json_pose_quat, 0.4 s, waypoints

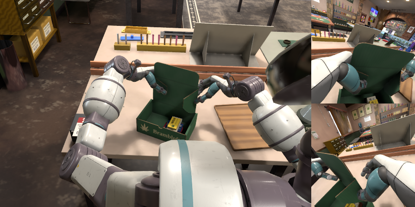R 794 59 955, 4 73 -68, 100 -8 -3, 49, tips 19 23 153, 30 92 155, 6 92 155. L 828 206 954, -27 -69 -67, -94 33 3, 7, tips 20 -44 151, 29 -70 153, 6 -73 153. Base. Camera -138 244 1686, 76 0 -65, 2 -100 3
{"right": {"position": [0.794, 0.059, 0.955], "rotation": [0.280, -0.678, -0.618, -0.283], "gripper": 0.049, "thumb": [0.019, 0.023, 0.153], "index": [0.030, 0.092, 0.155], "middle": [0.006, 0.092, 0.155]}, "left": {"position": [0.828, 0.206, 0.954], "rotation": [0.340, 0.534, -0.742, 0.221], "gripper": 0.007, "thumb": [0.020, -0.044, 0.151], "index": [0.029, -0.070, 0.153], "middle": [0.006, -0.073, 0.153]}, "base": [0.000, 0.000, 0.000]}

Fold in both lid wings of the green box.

{"right": {"position": [0.796, 0.080, 0.951], "rotation": [0.278, -0.682, -0.613, -0.285], "gripper": 0.043, "thumb": [0.026, 0.028, 0.153]}, "left": {"position": [0.827, 0.202, 0.953], "rotation": [0.340, 0.534, -0.741, 0.221], "gripper": 0.000, "thumb": [0.025, -0.059, 0.147], "index": [0.029, -0.057, 0.148], "middle": [0.007, -0.064, 0.149]}}
